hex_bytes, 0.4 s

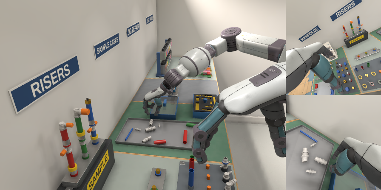R 15 656 1178, -4 100 1, -96 -4 26, 13, tips 21 34 153, 23 82 155, 8 54 93. L 162 269 331, 0 100 0, 100 0 -7, 119, tips 22 14 152, 30 -130 154, 6 -130 154. Base. Camera 714, -2 41 91, 100 6 0

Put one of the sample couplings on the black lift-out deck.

8EF7FC8FF800800800E2B800800800800800800800800800800800800800800800000800800800800800800800800800800800800
